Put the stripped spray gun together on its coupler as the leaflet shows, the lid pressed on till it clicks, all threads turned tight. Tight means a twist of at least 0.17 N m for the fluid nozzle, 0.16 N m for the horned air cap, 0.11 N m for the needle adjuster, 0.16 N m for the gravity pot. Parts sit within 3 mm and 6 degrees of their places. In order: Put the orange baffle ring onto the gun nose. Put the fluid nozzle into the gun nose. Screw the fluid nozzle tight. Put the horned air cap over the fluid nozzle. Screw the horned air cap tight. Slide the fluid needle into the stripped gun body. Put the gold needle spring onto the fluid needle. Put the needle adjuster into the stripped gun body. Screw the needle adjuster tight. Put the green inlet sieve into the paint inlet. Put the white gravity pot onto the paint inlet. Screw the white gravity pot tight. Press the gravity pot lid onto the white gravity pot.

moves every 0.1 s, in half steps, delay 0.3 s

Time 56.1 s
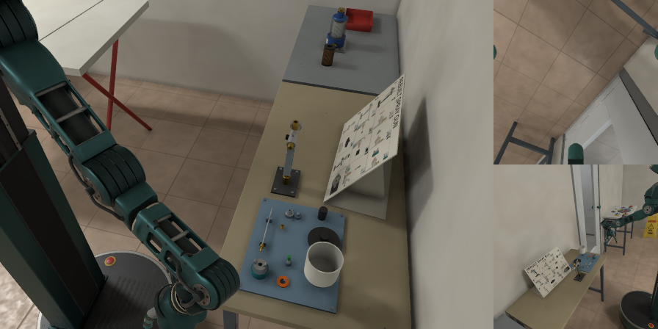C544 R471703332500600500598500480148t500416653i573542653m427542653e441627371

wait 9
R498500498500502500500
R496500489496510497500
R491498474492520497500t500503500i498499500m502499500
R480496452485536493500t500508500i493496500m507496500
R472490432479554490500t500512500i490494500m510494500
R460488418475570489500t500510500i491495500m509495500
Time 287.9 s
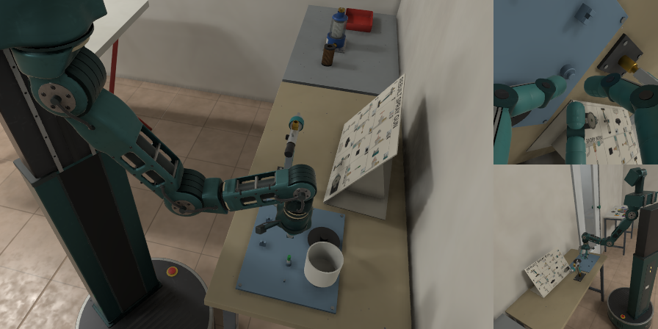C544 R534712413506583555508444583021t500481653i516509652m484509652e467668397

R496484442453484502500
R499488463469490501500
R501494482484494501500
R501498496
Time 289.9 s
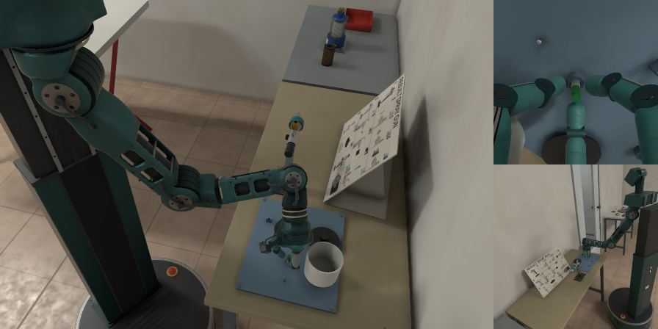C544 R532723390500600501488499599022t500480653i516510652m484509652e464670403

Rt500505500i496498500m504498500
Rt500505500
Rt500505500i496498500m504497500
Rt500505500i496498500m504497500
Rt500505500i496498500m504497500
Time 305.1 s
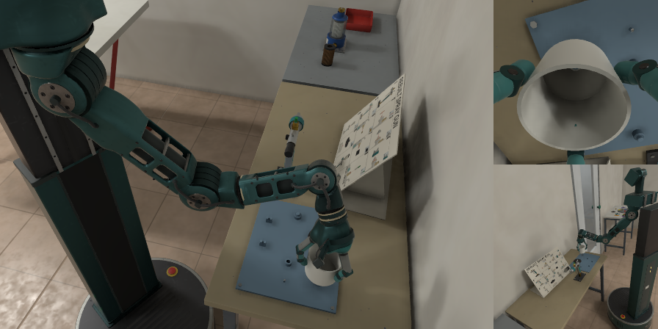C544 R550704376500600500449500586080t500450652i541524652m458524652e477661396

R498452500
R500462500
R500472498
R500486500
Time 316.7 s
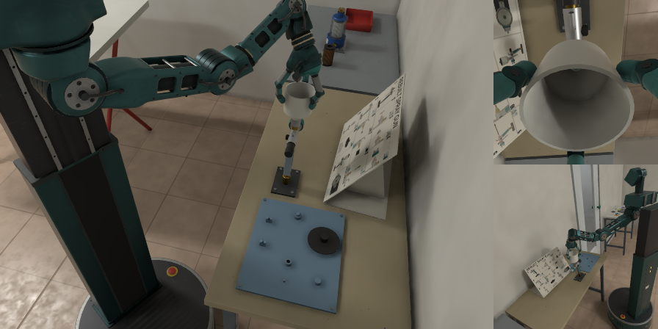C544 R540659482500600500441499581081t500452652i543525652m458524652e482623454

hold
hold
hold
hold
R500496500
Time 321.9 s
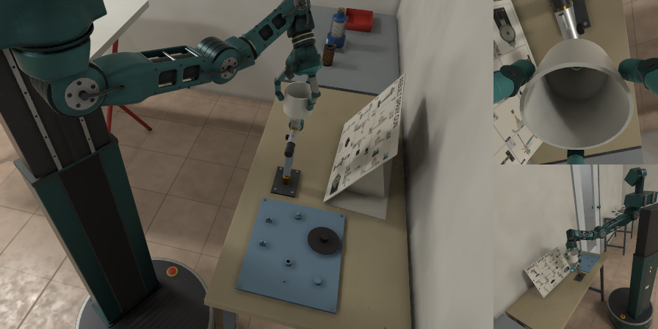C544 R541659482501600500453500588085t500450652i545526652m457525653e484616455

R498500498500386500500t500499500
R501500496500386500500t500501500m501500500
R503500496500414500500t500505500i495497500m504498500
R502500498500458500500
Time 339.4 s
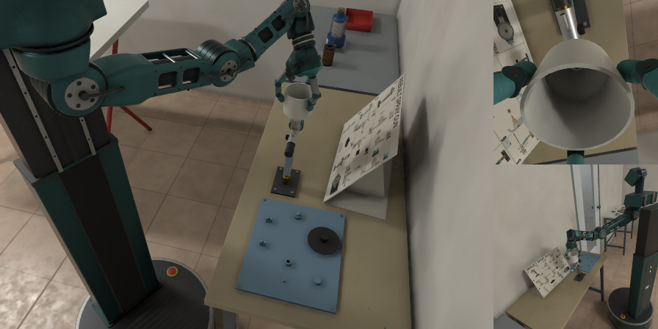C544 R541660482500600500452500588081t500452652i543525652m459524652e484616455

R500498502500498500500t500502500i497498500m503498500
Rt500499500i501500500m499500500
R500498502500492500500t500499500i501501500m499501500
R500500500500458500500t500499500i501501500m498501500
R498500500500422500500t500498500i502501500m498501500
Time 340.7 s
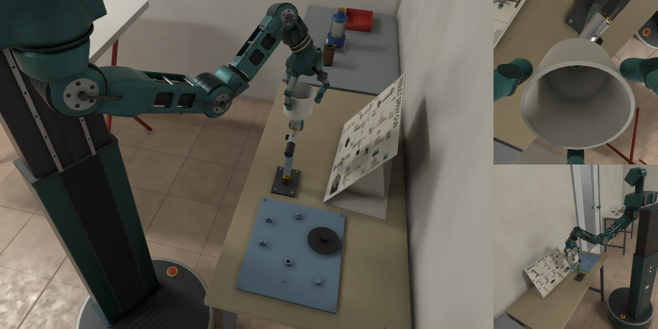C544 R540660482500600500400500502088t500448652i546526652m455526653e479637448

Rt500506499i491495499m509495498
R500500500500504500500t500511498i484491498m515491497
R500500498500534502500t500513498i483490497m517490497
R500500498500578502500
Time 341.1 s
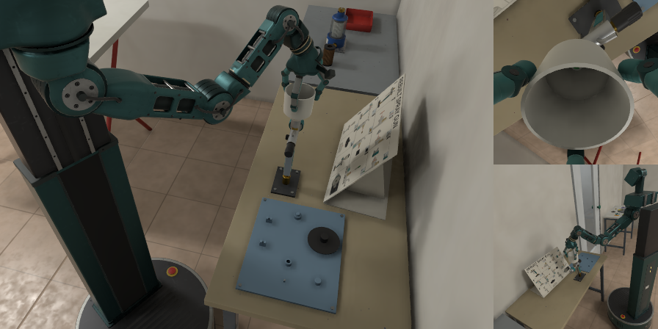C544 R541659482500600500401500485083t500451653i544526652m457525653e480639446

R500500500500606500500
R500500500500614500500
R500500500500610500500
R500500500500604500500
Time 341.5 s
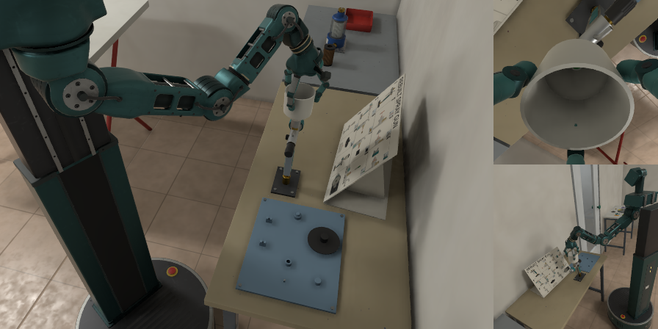C544 R541660482499600500401499511080t500452652i543525652m459524652e480636448

R500498500498586500500
R498498500498550500500
R498498500500520500500
hold
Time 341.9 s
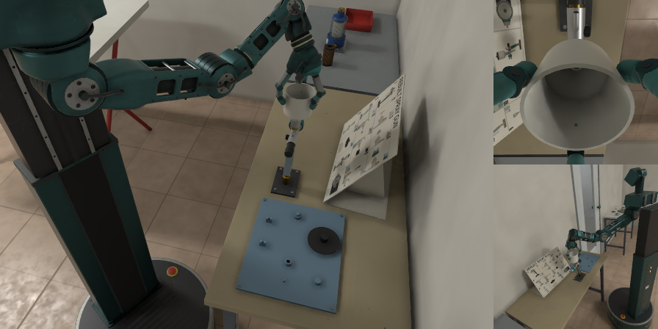C544 R541660482500600501435500576080t500452652i543525652m459524653e482623454

hold
hold
Rt500509499i487493499m512493498
Rt500503500i496497500m504498500
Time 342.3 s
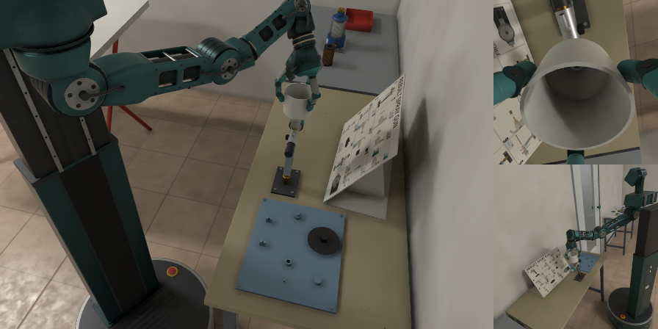C544 R541660482500600500452500588080t500452652i543525652m459524653e484616455

Rt500499500i501500500m499500500
Rt500499500m499501500
Rt500498500i501501500m499501500
Rt500498500i502501500m498501500
Rt500494500i505503500m495503500
Rt500494500i505503500m494503500
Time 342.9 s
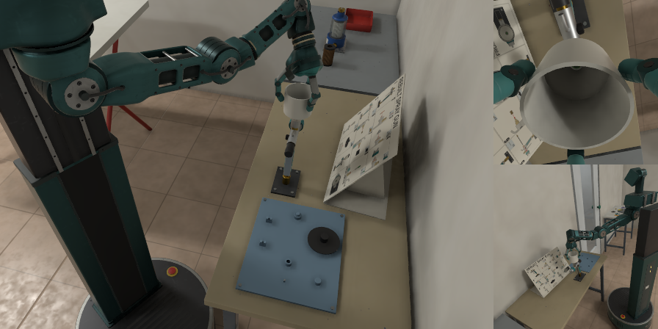C544 R541660482500600500453500588084t500450653i545526652m457525653e484616455

Ri503502500
hold
hold
hold
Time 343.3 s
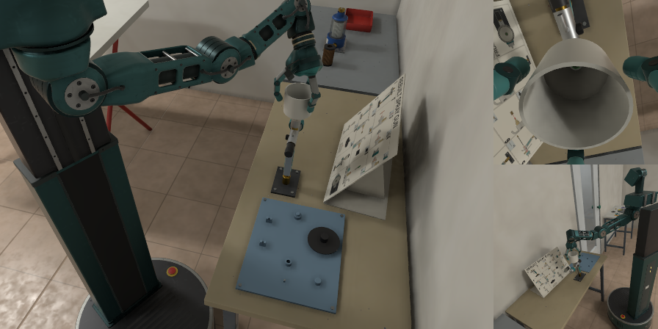C544 R540660482500600500454500589095t500444653i549528653m452527653e484615455

hold
R500496500500496500500
R500492500500492500500
R500486500500480500500
R500478500500466500500
R500466498500450500500
R503458492500444498500t500503500i498499500m502499500
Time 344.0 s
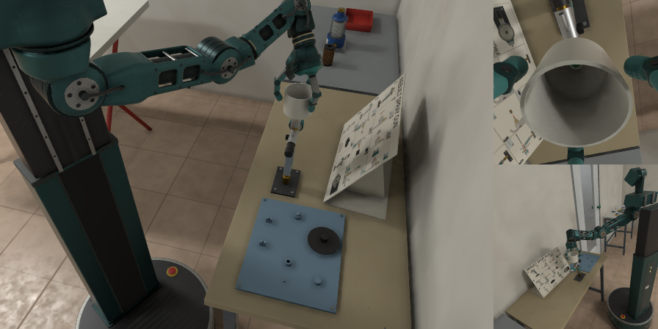C544 R541659482500600500451500587097t500443653i549528653m451528653e484616455

R516456481503452496500t500508500i493496500m507496500
R530462467507466497500t500512500i490494500m510494500
R549476446509484498500t500512500i490494500m510494500
R560498430509500496500t500512500i490494500m510494500
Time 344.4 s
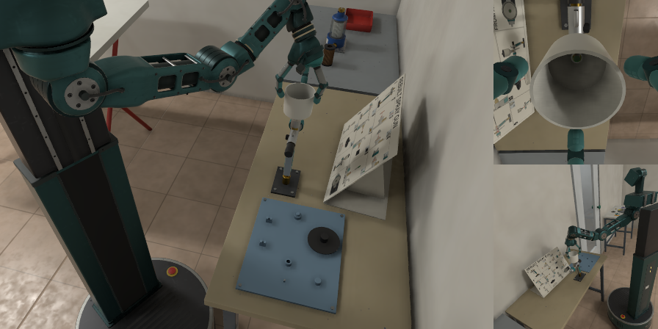C544 R541652482500600500427500568096t500444653i549528652m451528653e483622454

R561526420507512497500t500512500i490494500m511494500
R556552417504514499500t500512500i489494500m511494500
R543578418500512500500t500511500i489494500m511493500
R530592422496506501500t500506500i494497500m506497500
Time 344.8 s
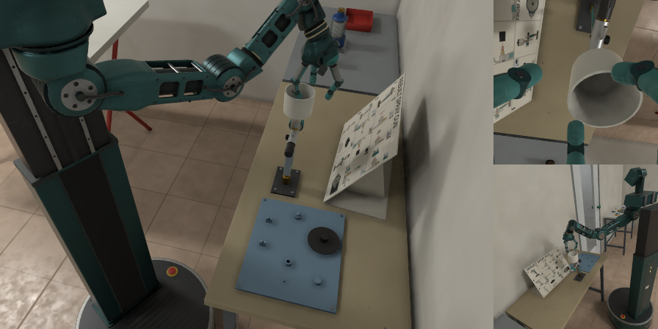C544 R550648472502600505418499557069t500459653i538522653m463522653e488624446

R518600422493504505500t500504500i495497500m505497500
R510600421493502505500t500503499i497498499m504498498
R505600418495500505500t500507497i492495497m509495496
R501598415495500503500t500499500i499499500m501500500
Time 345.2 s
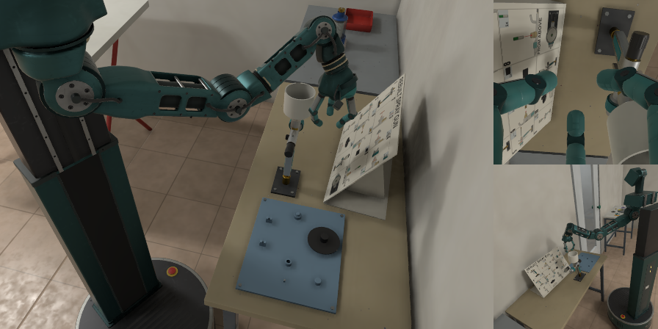C544 R559662456502600506422498563041t500472653i526515653m475515653e491631436

R498592410497502504500t500498501m498501501
R495588408498502502500
R493584403498502500500
R491584405498504498500
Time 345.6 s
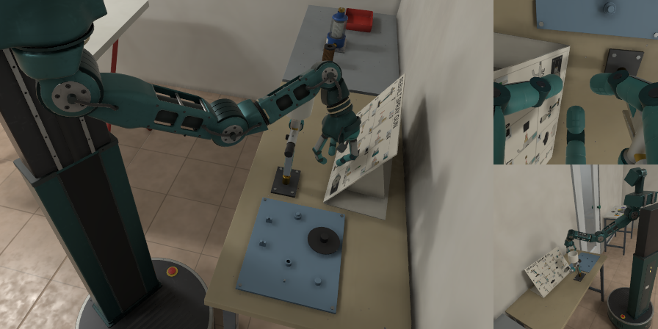C544 R561683439498600502423498563029t500477651i520512651m481511651e489642426

R491574415
R492564431499502496500
R493548452
R493534470
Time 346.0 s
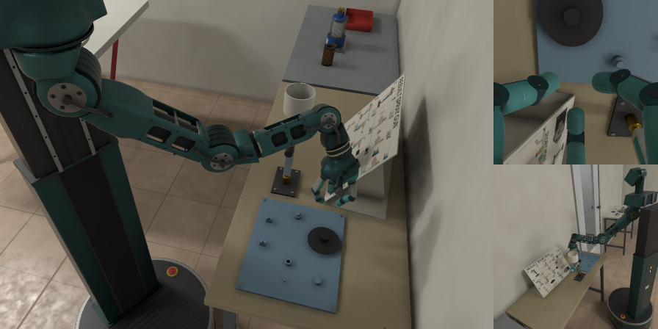C544 R560700419498600501424498565035t500474653i523513652m478513652e484652415

R497516485
hold
hold
hold
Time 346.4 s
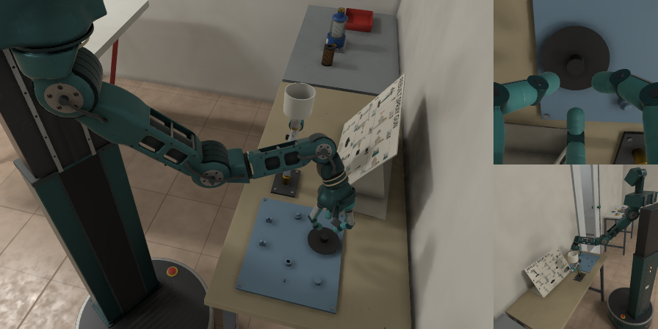C544 R559711408499600500425499566036t500474653i523513652m478513652e480657409

R500506500500500498500
R500514500
R500526500
R500536500
R500542500
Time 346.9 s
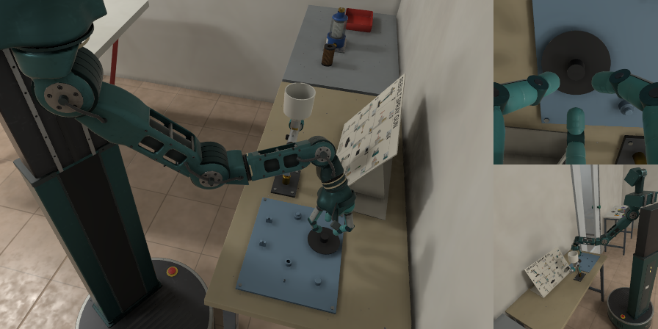C544 R559712407500600500425500566036t500474653i523513652m478513652e480658409

R500542500
R500536500
R500528500
R500518500
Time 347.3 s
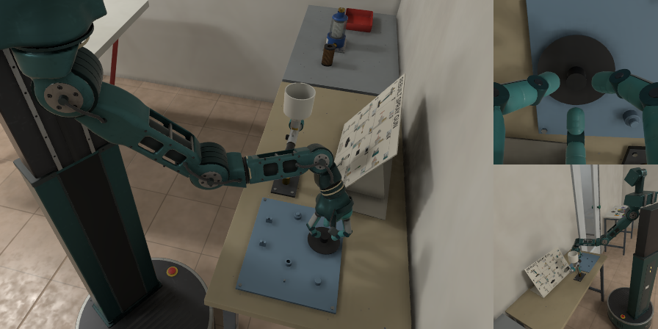C544 R559719408500600500425500566036t500474653i523513652m478513652e480658409

R500508500
R500502500
hold
R500500500500498500500t500505500i496498500m504498500
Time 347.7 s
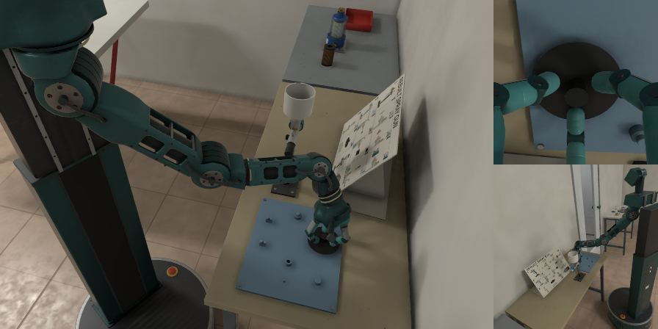C544 R559725408500600500425500566036t500474653i523513652m478513652e481657409

hold
Rt500505500i496498500m504498500
Rt500505500i496498500m504498500
Rt500505500i496498500m504498500
Rt500505500i496497500m504498500
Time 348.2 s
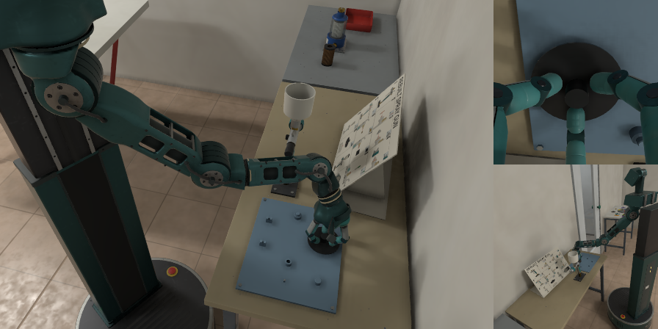C544 R559725408500600500424500565029t500478653i520512652m480512652e481657409

Rt500505500i496497500m504498500
Rt500500499i500500499m502499500
Rt500507497i492495496m507496496
R500502500t500513493i484491491m515492491
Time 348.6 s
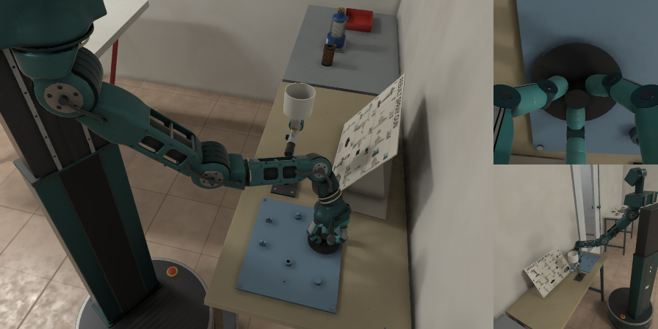C544 R559725407500600500424500565020t500483653i517510653m484509652e481657409

Rt500517491i479488487m520489487
Rm519489488
hold
Rt500515492
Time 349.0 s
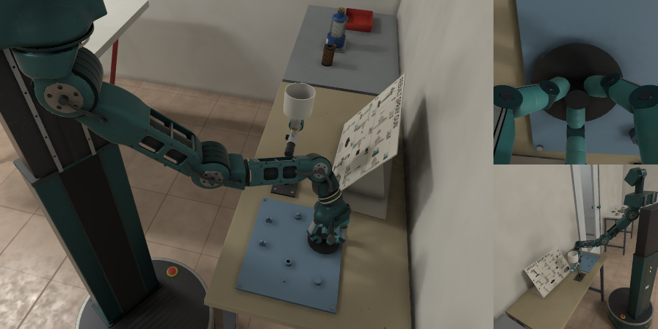C544 R559726408500600500424500565017t500485652i515509652m486508652e481657409

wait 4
R500496500
R500492500
R498482500
R498470500
R500458500
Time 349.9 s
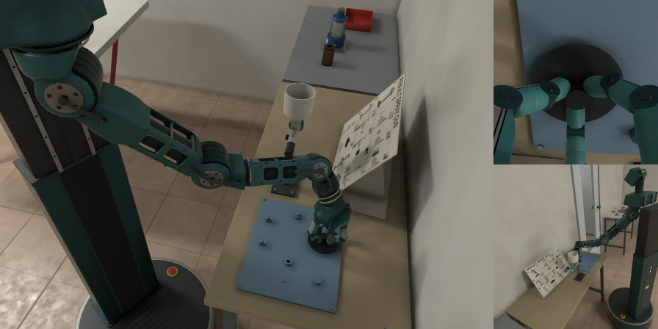C544 R559725408501600500424500565016t500485652i515509652m486508652e481657409

R500450500
R498452500
R498464500
R498480500
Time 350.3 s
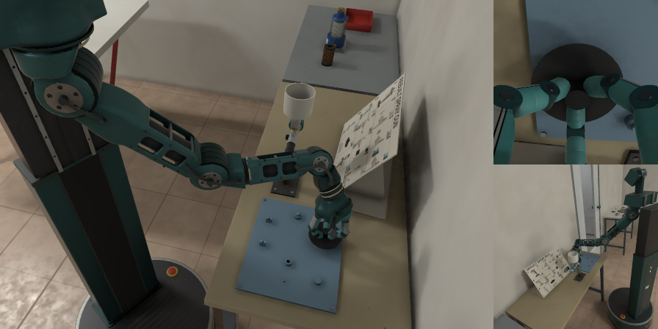C544 R559718408501600500424500565016t500485652i515509652m486508652e480658409

hold
hold
hold
hold
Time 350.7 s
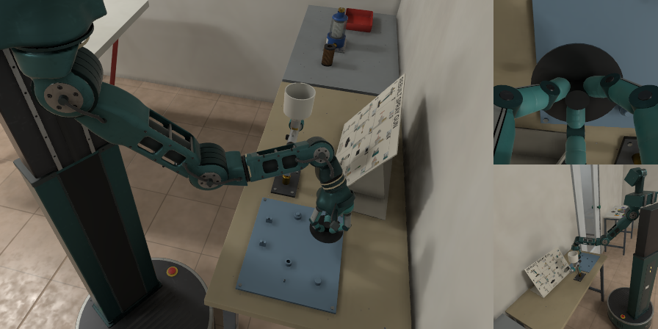C544 R558712407501600500424500565016t500485652i515509652m486508652e479658409

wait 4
R502490509500498500500
R503478519500496502500
R504458533500492502500
R506442546500490502500
R505422560499486504500
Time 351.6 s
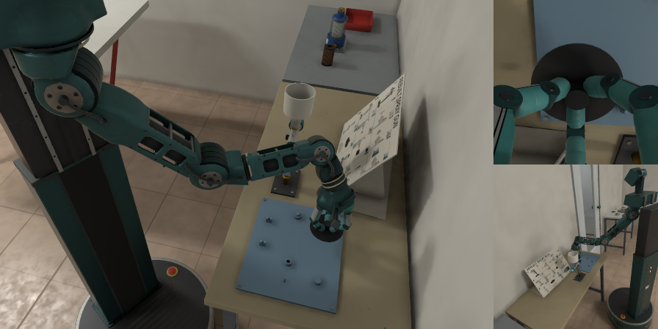C544 R559711408500600500424500565016t500485652i515509652m486508652e480658409

R503410572499482504500
R504400576500480502500
R502398576500480502500
R499396573502480500500
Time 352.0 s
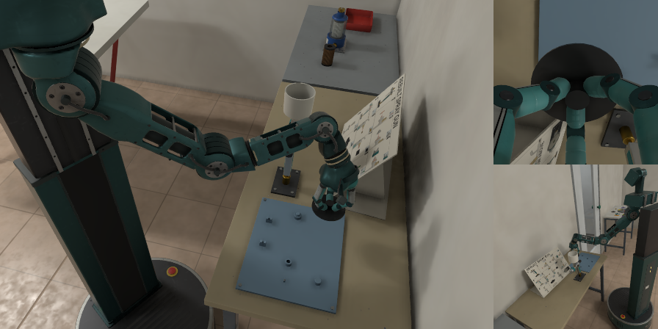C544 R559700417499600500419499559016t500485652i515509652m486508652e483654413

R497394573502480500500
R495394570502478498500
R493396572505478497500
R486400575505478497500
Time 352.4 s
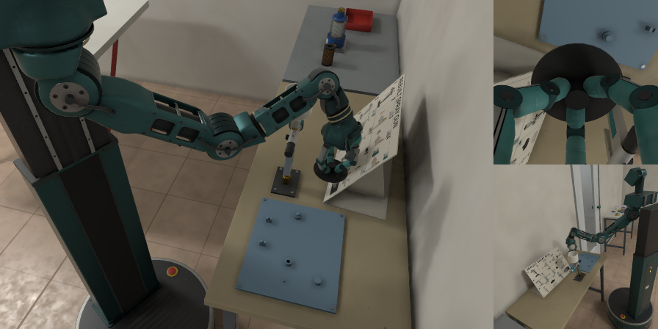C544 R560677434498600500411499545016t500485652i515509652m486508652e487646422

R480404578503476496500
R473414582503474496500
R465428589501472496500
R456452594498470498500
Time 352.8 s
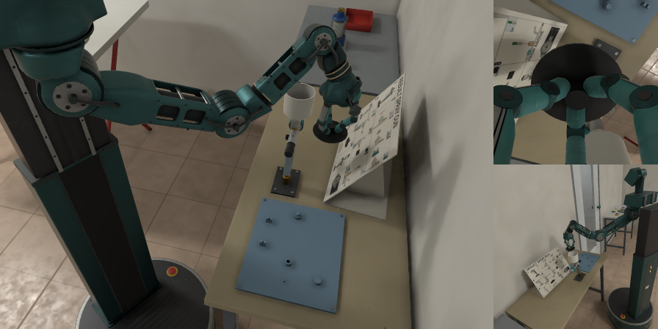C544 R558656449500600502405500531016t500485652i515509652m486508652e491636430

R452472595498470500500
R452492587498472502500
R458504572498476502500
R469512549498484502500
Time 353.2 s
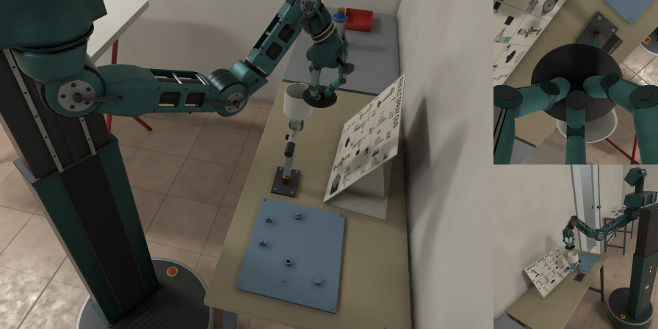C544 R550643468502600502401502510016t500485652i515509652m486508652e489629441

R478512531498490502500
R489508514
hold
R500500500
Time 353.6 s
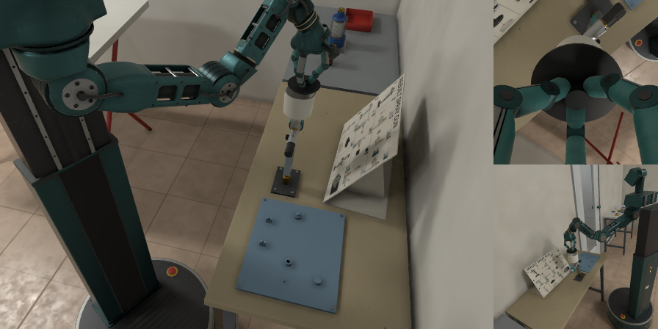C544 R542643481501600500400501496016t500485652i515509652m486508652e484628449

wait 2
R500502500
R500508498
R498514498
R498518498
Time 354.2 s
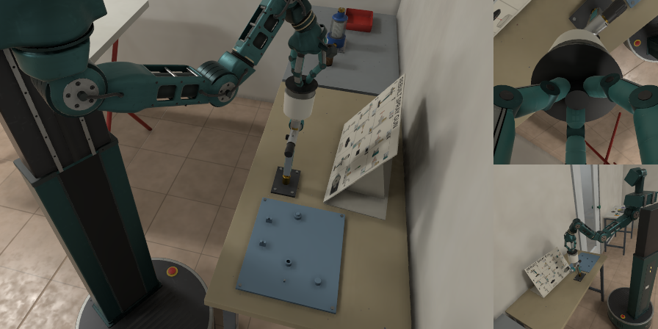C544 R541644483501600499400501494016t500485652i515509652m486508652e483628450

R498518500
R500516500
R500514500
R500514500
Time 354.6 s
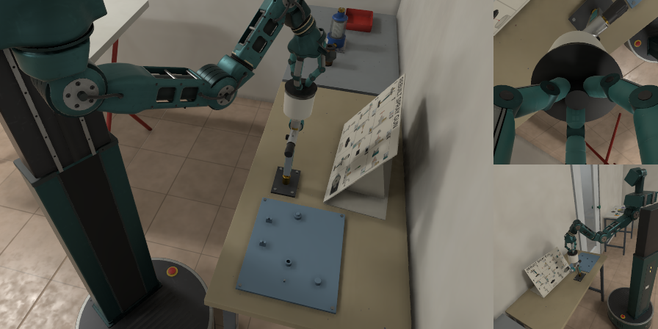C544 R541647482501600499400501494016t500485652i515509652m486508652e482630449

R500514500i480489488m520490488
R500518500500500502500t500515493m519490489
R500520500m519490489
R500522500m519490489
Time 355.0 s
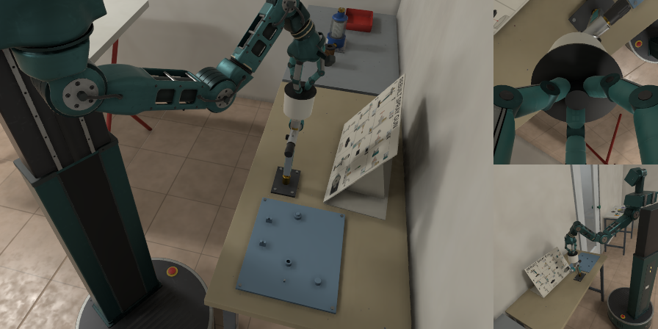C544 R541649482501600500400501494016t500485652i515509652m486508651e482632449

R500522500m520490489
Rm520490489
Rm520490489
hold
hold
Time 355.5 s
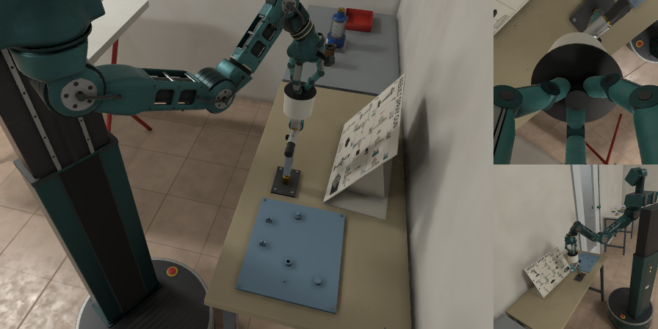C544 R541650482502600500400502494016t500485652i515509652m486508651e482632449

R500518500
R500514500
R500506500
R500500500
R500496500
R500492500
hold
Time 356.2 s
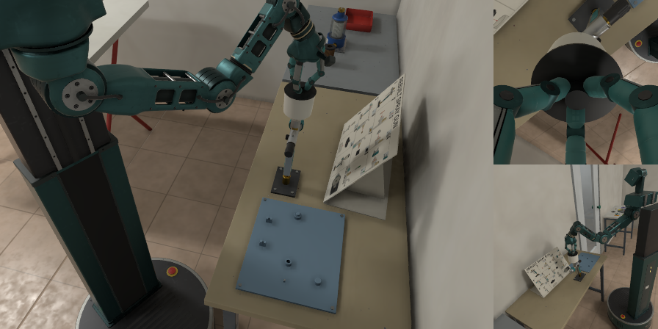C544 R541650482501600499400501494016t500485652i515509652m486508652e482632449

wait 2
Rt500512494i484491491m514492491
Rt500504498i495497497m505497497
Rt500499500i501500500m499500500
Rt500499500
Rt500498500i501501500m499501500
Rt500498500m498501500
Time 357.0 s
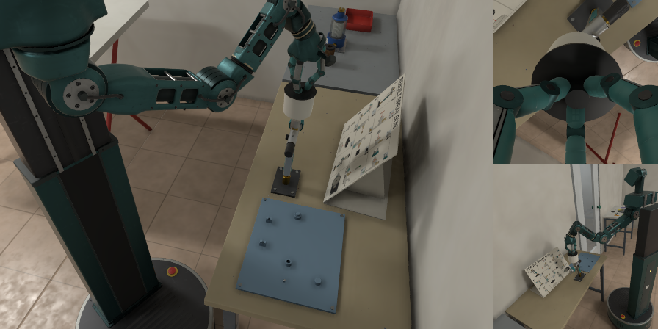C544 R541649482500600499400500494017t500485652i516509652m486508652e482632449

Rt500494500i504502500m495503500
Rt500494500i505503500
Rt500495500i503502500
hold
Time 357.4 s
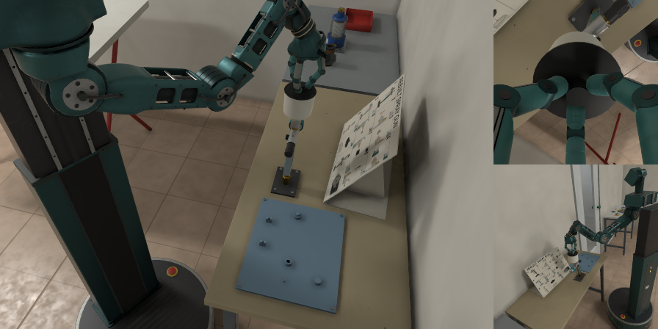C544 R541648482500600499400500494022t500482652i518510653m484509652e482631449

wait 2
R500498500
R500494500
R498490500t500497500i502501500m498501500
R496482501500498498500t500495500i504502500m496503500
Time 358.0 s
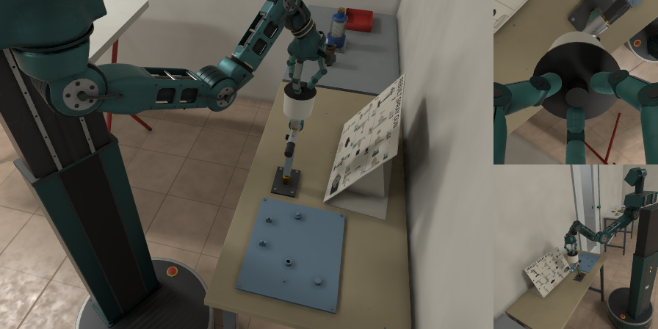C544 R541649482500600499400500494032t500476653i522512653m479512652e482631449

R493472507t500498500i502501500m498501500
R481470517501496494500t500494500i505503500m494503500
R464476528500492490500t500490500i509505500m491505500
R444490541499488486500t500490500m491505500
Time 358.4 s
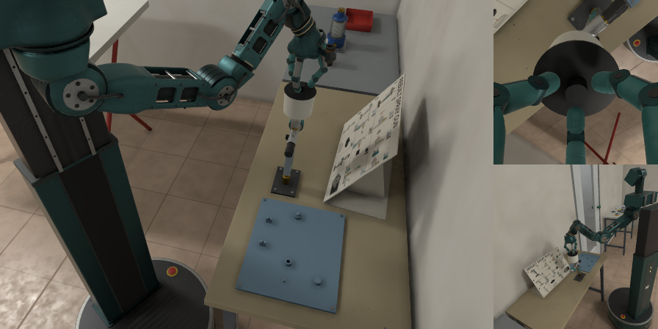C544 R540647482501600499400501494036t500473653i523513653m478513652e482630449

R432502549499486484500
R421514555501484484500
R415520554503484484500
R411518553503482484500
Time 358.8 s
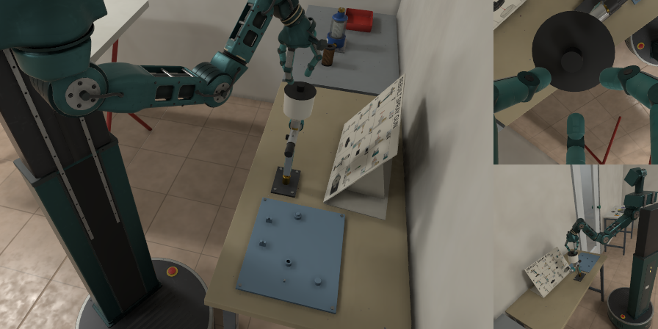C544 R534642488507600500401507489055t500464653i531518653m469518653e478632453

R414512549503482484500
R419508542503484486500
R431508534504486489500
R451506526504490491500
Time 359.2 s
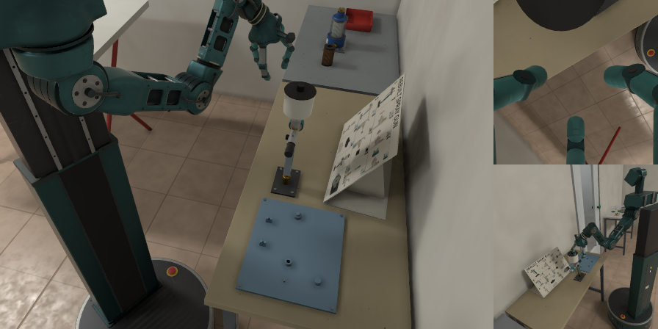C544 R519645497518598502404518479060t500461653i533519653m467519653e464642458

R469504517501494494500
R486502508500496498500
hold
hold
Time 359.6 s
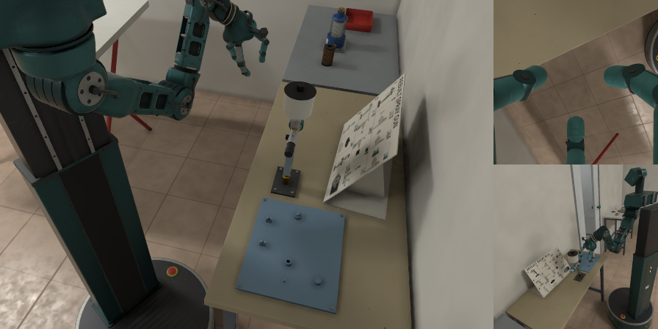C544 R503646506528596508409529469060t500461653i533519653m467519653e452648460

R500500498
hold
hold
hold
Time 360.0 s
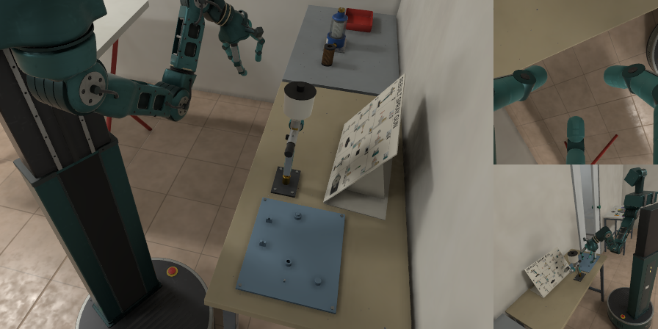C544 R501647507529595509410530467060t500461653i533519653m467519653e451649460

R500500500
hold
hold
hold
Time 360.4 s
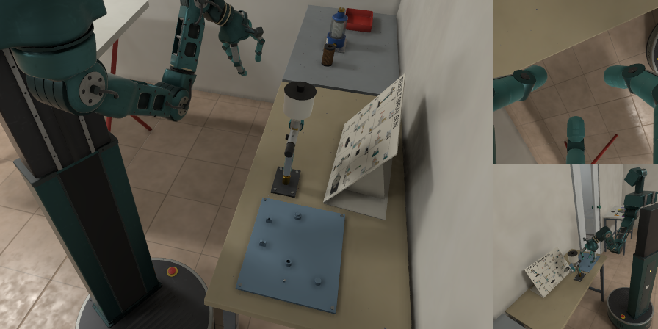C544 R501647507529595509410530467060t500461653i533519653m467519653e451649460

hold
hold
hold
